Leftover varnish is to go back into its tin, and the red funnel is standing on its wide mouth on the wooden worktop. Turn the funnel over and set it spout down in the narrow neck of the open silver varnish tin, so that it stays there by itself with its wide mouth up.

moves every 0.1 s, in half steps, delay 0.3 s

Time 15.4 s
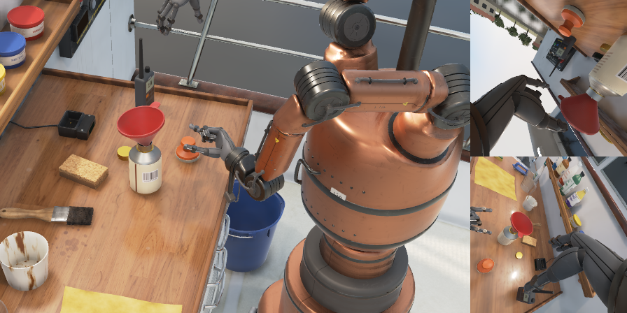C541 R483753653499600500418499443081t513490603i518589604m503590605r489590602e569676688 L492802607402484512488500401051t508501604i518414605m505462553r492464547e558735569

hold
hold
hold
hold
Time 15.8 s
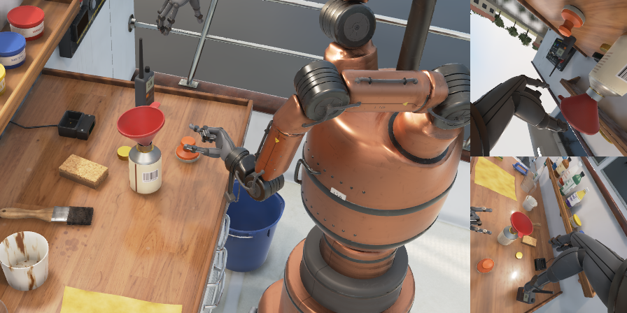C541 R483753653499600500418499443081t513490603i518589604m503590605r489590602e569676688 L492802607402484512488500401051t508501604i518414605m505462553r492464547e558735569

done
